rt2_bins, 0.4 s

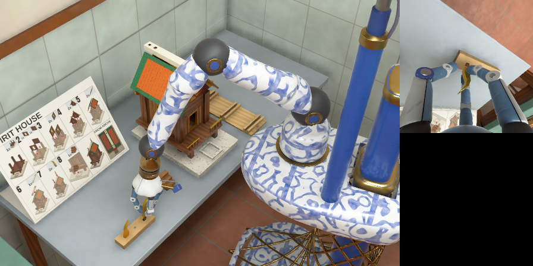R 460 291 61, 6 19 -98, 29 94 20, 16, tips 0 -28 146, 9 4 147, -10 4 149. Base. Camera -83 1146 1408, 27 -65 -71, -92 -39 0

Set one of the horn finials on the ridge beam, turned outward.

0 126 101 188 125 129 92 252 128 128 128 128 128 128 128 128 128 128 128 128
